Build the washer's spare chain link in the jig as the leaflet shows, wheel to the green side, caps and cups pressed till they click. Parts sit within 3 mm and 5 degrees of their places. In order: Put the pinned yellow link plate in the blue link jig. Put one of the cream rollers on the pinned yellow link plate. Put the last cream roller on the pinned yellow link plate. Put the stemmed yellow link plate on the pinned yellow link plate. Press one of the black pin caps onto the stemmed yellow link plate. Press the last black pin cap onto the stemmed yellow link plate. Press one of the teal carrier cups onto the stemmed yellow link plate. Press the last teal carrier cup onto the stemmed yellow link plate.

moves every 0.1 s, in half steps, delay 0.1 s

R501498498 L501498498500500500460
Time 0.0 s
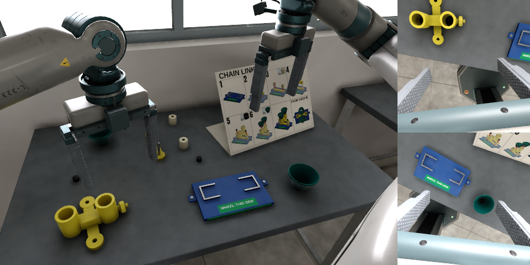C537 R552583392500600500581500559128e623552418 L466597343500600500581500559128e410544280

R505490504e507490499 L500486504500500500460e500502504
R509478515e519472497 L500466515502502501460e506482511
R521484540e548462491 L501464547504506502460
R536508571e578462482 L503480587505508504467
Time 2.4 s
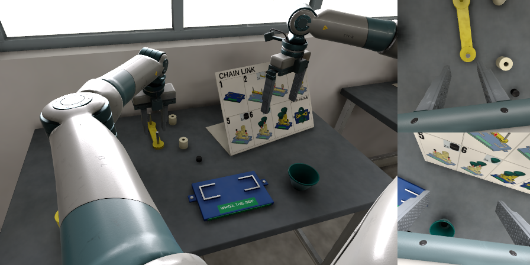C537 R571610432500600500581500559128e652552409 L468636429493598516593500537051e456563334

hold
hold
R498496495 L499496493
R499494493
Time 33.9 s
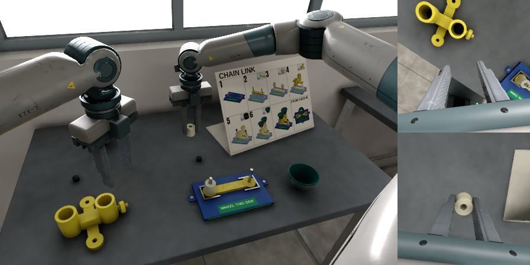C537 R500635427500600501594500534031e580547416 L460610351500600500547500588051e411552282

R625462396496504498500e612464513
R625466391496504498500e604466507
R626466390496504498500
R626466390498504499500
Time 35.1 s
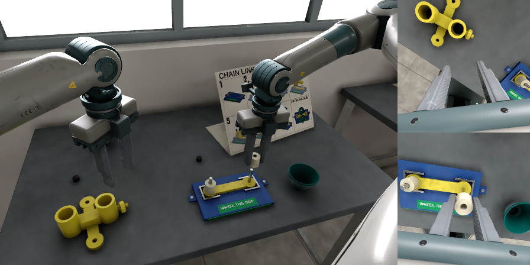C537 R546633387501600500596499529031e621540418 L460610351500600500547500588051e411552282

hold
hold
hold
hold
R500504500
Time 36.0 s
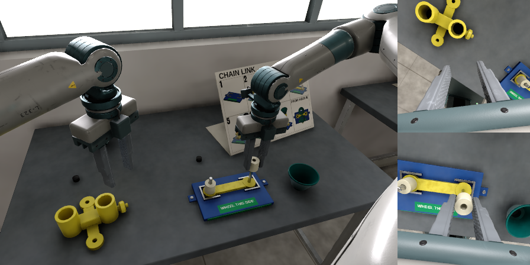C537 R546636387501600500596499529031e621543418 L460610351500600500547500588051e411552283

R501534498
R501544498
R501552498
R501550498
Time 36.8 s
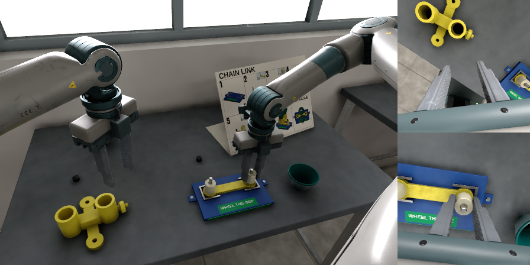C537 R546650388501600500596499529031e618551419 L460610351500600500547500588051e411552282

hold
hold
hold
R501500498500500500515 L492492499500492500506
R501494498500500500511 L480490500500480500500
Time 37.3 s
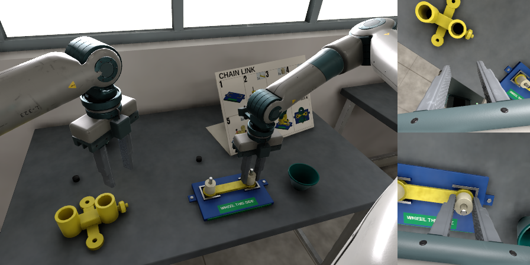C537 R546651388501600500596499529031e618551419 L460610351500600500547500588051e411552282

R501472498 L459506499500464500500
R501442498 L441528500500452500500
R501402498 L419552499500438500500
R505372502 L406566500500426500500
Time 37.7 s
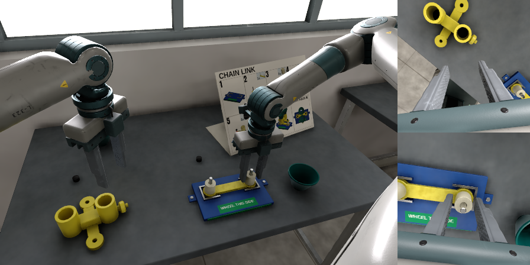C537 R546648388501600500596499529042e619550419 L455611352500600500533500595057e410553280

R522362514e552420486 L401574502502420501500
R543368532500500500500e575430479 L405578502502422501500
R571392558e610450470 L428580501502428501500
R594416579500500500500e631478462 L450582500501434503500
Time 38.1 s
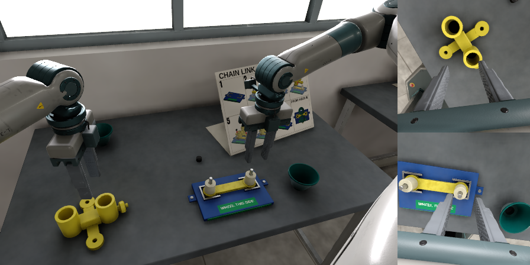C537 R549627390500600500596500529042e626538417 L439622352501600500491500600057e408559273

R611434595e641494453 L474574499501446503500
R617440600 L489558500499460502500
R614446597 L496534500
R605454588 L501516498500490500500
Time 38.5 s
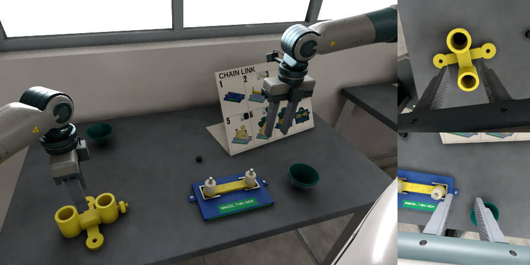C537 R565614404499600500596501529042e649535409 L433635353500600500459500591057e407565271

R581474569
R558494548
R532504525
hold
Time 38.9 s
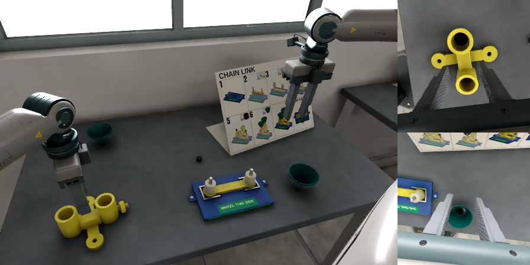C537 R580609416499600500596501529042e664539402 L433637353500600500455500589057e408566271

R505500502
L499498497
hold
hold
hold
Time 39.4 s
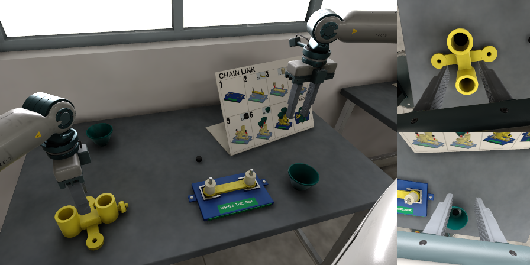C537 R582610418500600500596500529042e665540401 L433637353500600500455500589057e408566271

hold
L497498497
hold
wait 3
L501522498502500501500
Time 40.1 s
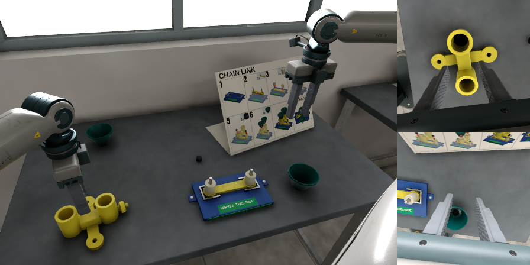C537 R582610418500600500596500529042e665540401 L432637353500600500455500589057e408566271

L503546499
L502574496
L502584496
L501580498
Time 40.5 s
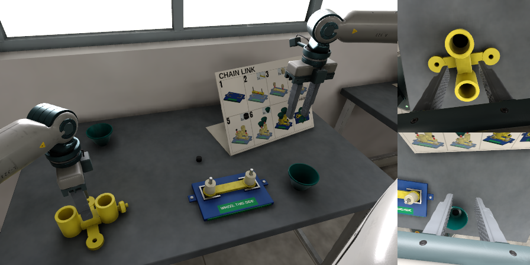C537 R582610418500600500596500529042e665540401 L432644353500600500455500589057e408569271

L501568498
L501544498
hold
hold
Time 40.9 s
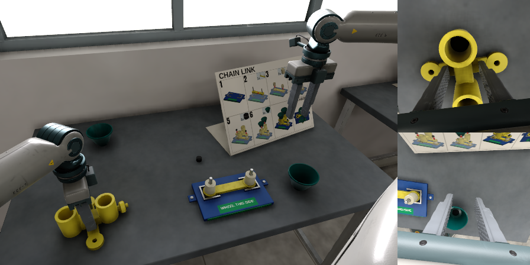C537 R582610418500600500596500529042e665540401 L433655353500600500455500589057e409576271

hold
hold
L499498497500498500460
L499498497500498500460
L501498498500500500460
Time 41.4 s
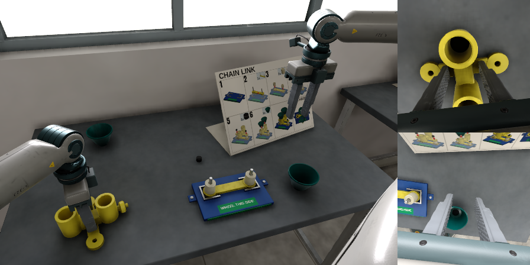C537 R582610418500600500596500529042e665540401 L433656353500600500455500589048e409576271

L501498498500500500490
L501494498500500500490
L501474498500502500490
L503446499500508500500
L515410505502524501500
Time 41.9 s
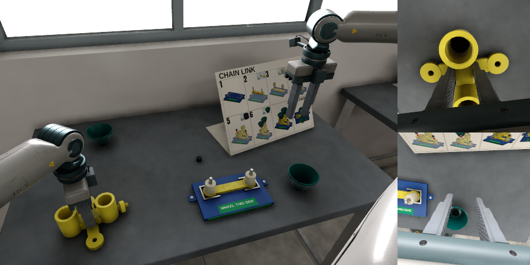C537 R582610418500600500596500529042e665540401 L433654353500600500455500589034e409576271

L535386509500542500500
L573390522500556500500e505440548
L606408532498566499500e518454574
L635436541498568499500e530468594
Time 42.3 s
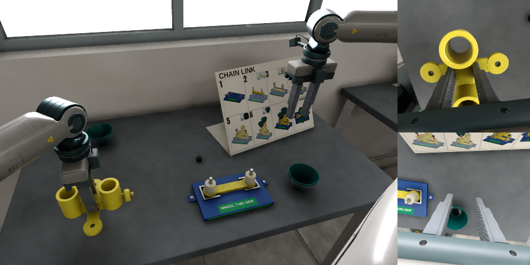C537 R582610418500600500596500529042e665540401 L439638355500600501477499597034e409568273

L648456546500570500500
L654468547500570500500
L656472548500570500500
L656472548500570500500
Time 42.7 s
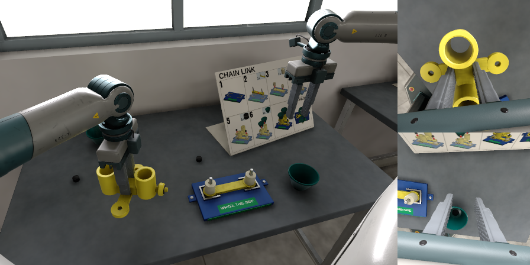C537 R582610418500600500596500529042e665540401 L463631362500600500516500599034e414564289

L656472548501570498500
L656472548501570498500
R499498497 L656472548501570498500
L656474548500570500500
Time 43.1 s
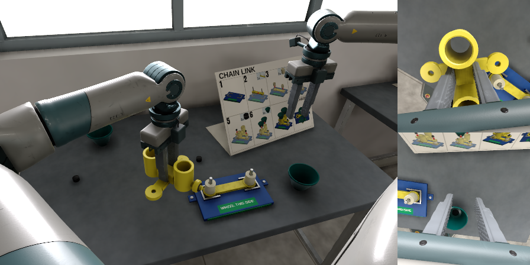C537 R582610418500600500596500529042e665540401 L489627370500600500553500585034e426562308

L654474547500570500500
L654478547500570500500
L649486544501568498500
L628510537501562498500
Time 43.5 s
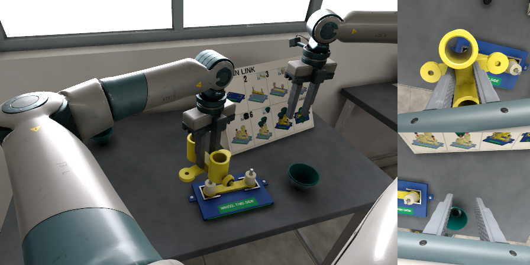C537 R582610418500600500596500529042e665540401 L514623378499600499582501557034e444559326

L597536528503554499500
L559552515503536499500
L528554506503522499500
L509538500
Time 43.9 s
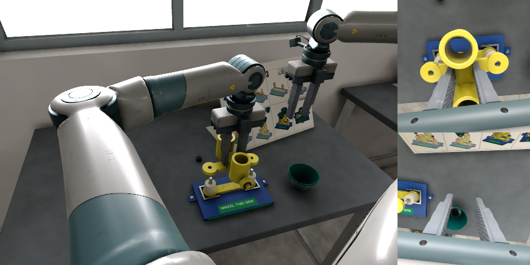C537 R582610418500600500596500529042e665540401 L530629383500600500595500532034e458561335

hold
L501504498500500500500
hold
hold
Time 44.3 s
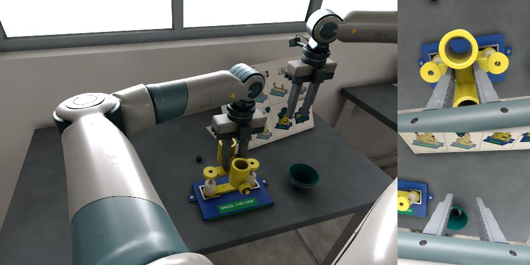C537 R582610418500600500596500529042e665540401 L530633383500600500596500530034e459564335

hold
L500498491
L500500489500502500500
L502504490
L503508493
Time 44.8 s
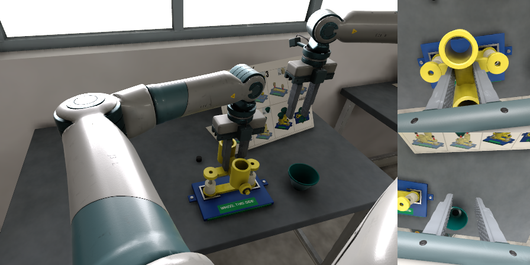C537 R582610418500600500596500529042e665540401 L530633383500600500595500530034e459565335

L502512496
L500514496
L499516497
L499518497
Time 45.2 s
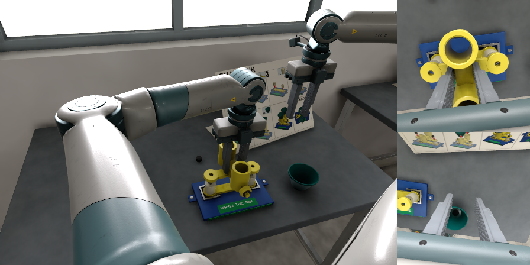C537 R582610418500600500596500529042e665540401 L531635382500600500596500529034e460566335

L499518497
L499520497
L499518497
L500516496
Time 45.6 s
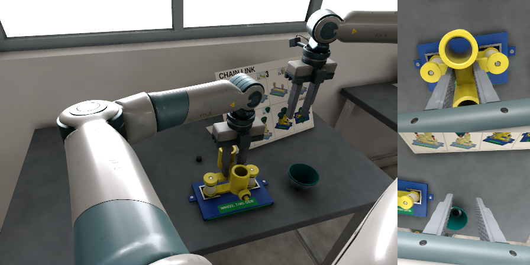C537 R582610418500600500596500529042e665540401 L531639382500600500596500529034e460568335

hold
hold
hold
L499500497500500500515
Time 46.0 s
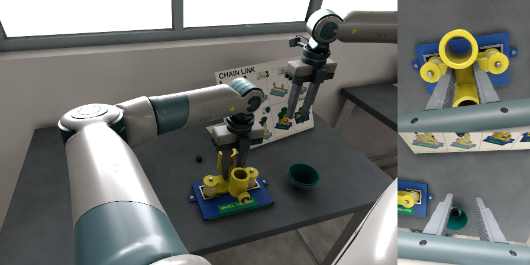C537 R582610418500600500596500529042e665540401 L531641382500600500596500529034e460569335

L499498497500500500512
hold
L499498497
R499494497 L499494497
R491476496 L501472498
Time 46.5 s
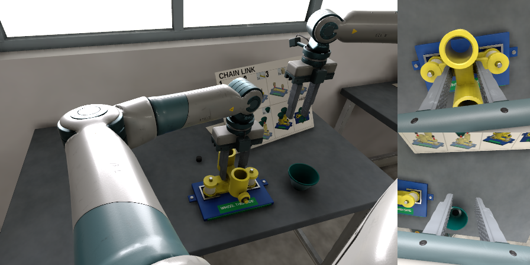C537 R582610418500600500596500529042e665540401 L531641382500600500596500529046e460569335

R474458495e477478512 L501442498
R437462494500498500500e441464529 L500400496
R398482494500496500500e401460546 L493372490
R363510494e369468558 L473368477
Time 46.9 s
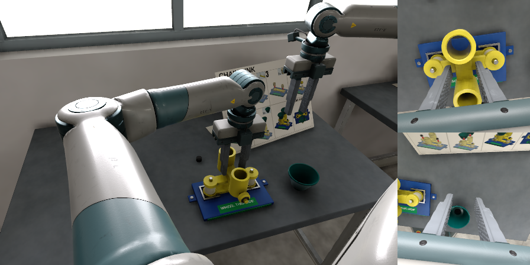C537 R578606418500600500596500529042e662537403 L531634382500600500596500529046e459565335

R344530492500496500500e347478559 L449384458
R336542490e339488553 L418416433500498500500
R334546489501496503500e334498544 L392442413
R332548489501496503500e331506534 L376460399
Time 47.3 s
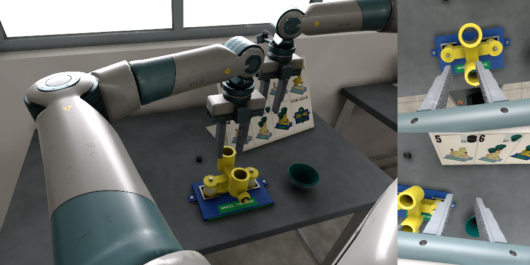C537 R555609418501600500595499531042e638532412 L524615377500600501596500529046e452554332

R332548489501494503500e329514525 L370468394
R333550491 L374474396
R339554492501496503500 L385480405
R361572493501496503500 L410496423
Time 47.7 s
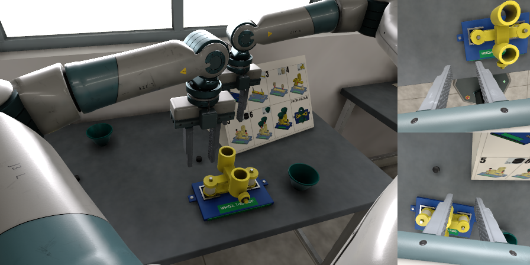C537 R528617417501600500594500533042e611533418 L504609362500600501595499530046e432551316

R391590493 L439510446497498501500
R432592496 L466514467
R466578498501498503500 L487510485
R489550500
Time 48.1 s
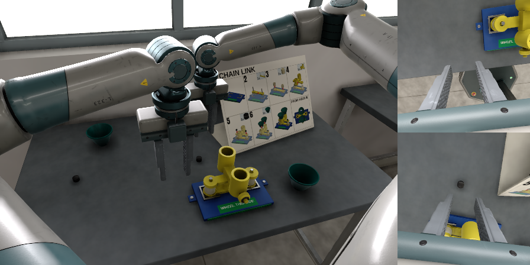C537 R508630416501600499594500535042e590541417 L491609352500600501595499530046e422552303

hold
hold
R501500498502500501500
hold
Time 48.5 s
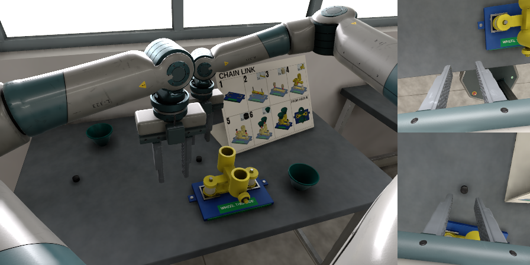C537 R506636416500600500593500536042e588545418 L491610351500600500595500530046e422552303

hold
R500524500e487512499
R500552500e487526499
R502584501
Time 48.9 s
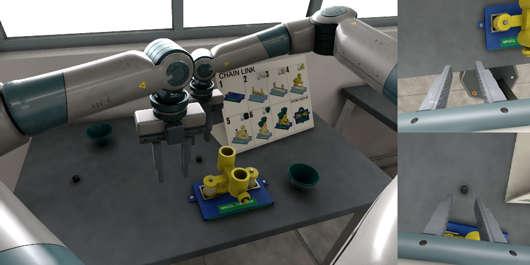C537 R506637416500600500593500536042e588545418 L490610351500600500595500530046e422552303

R502600501
R502594501
R503580499
R501550498502498501500
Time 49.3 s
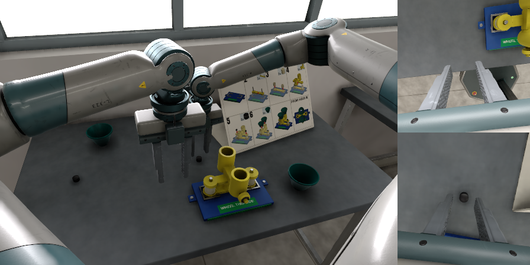C537 R506652417500600500593500536042e586553417 L490610351500600500595500530046e422552303

hold
hold
R501498498
hold
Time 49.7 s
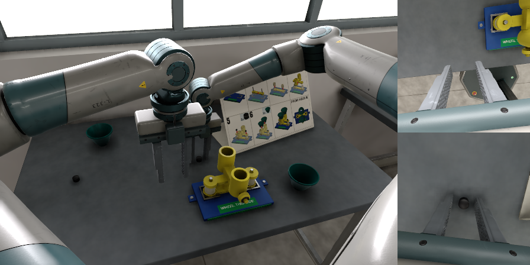C537 R506658417500600500593500536042e585557417 L490610351500600500595500530046e422552303

hold
R501498498500500500460
R501498498500500500460
R501498498500500500470
hold
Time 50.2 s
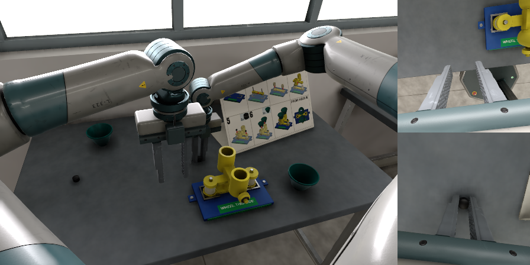C537 R506658417500600500593500536018e585557417 L490610351500600500595500530046e422552303

R501484498
R501458498
R501422498500502500500
R502386496e514434502
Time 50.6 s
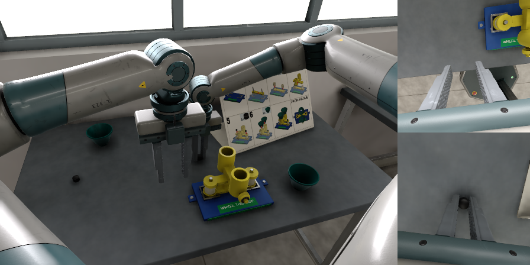C537 R506655417500600501593500536019e585556417 L490610351500600500595500530046e422552303

R508360492500504500500e517420501
R513344490500504500500e521410498
R523354482501504498500
R534378473499504497500
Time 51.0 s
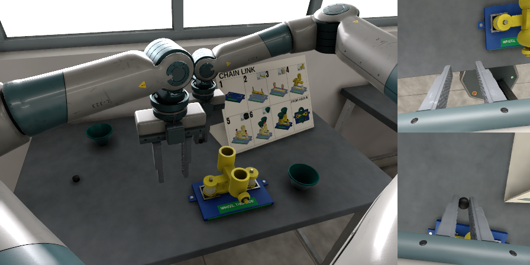C537 R507633416499600501594501535019e589544418 L490610351500600500595500530046e422552303

R553418460
R575458446498504499500
R598488428
R619506415498504499500e591496503
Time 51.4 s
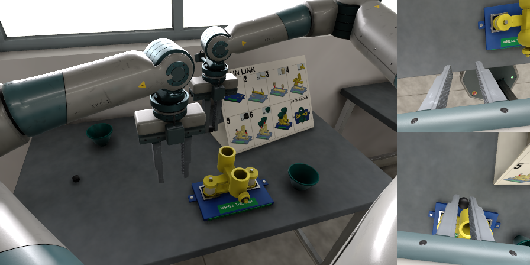C537 R516620410500600501595500533019e597534417 L490610351500600500595500530046e422552303

R629512407498504499500e594500500
R633514404498504499500e596502497
R619528411498504499500
R593552430498504499500
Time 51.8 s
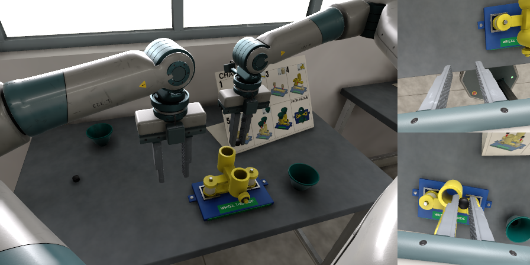C537 R536622395499600501595501531019e613533418 L491610351500600500595500530046e422552303

R563568452499504497500
R534572473
R513556486
hold
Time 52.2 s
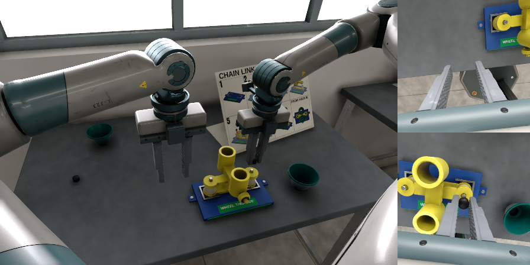C537 R546633388500600501596500529019e621539418 L491610351500600500595500530046e422552303

R502512496
hold
hold
hold
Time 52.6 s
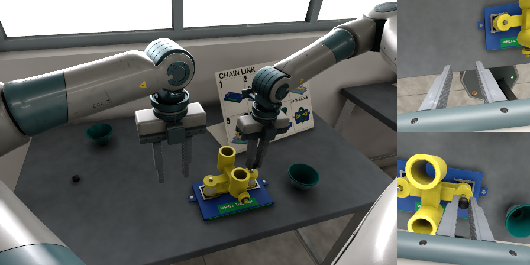C537 R547636387500600501596500529019e621542418 L491610351500600500595500530046e422552303

R498506499
R496514500499500502500
R496518500
R498520499
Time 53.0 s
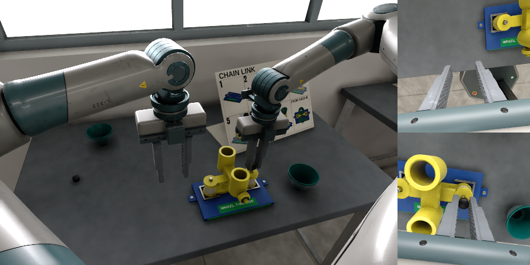C537 R546637388500600500596500529019e620542418 L491610351500600500595500530046e422552303

R499520497e493510501
R501520498e493508501
R499518497
R501516498
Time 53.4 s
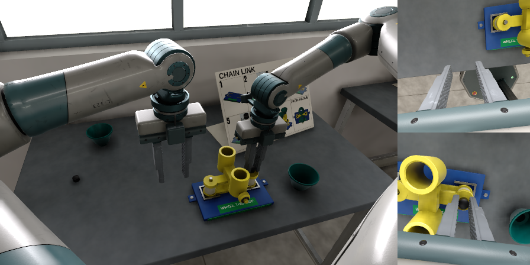C537 R546641388499600500596501529019e620544418 L491610351500600500595500530046e422552303

R499514497
R499514497
hold
hold
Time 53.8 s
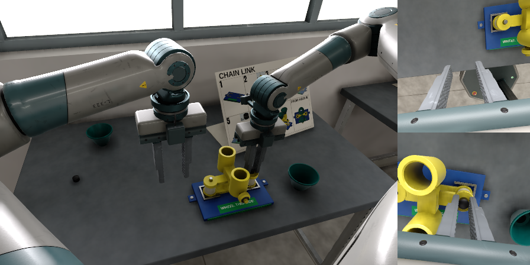C537 R546641388500600501596500529019e620545418 L491610351500600500595500530046e422552303

R499506497
R501500498
R501498498
hold
hold
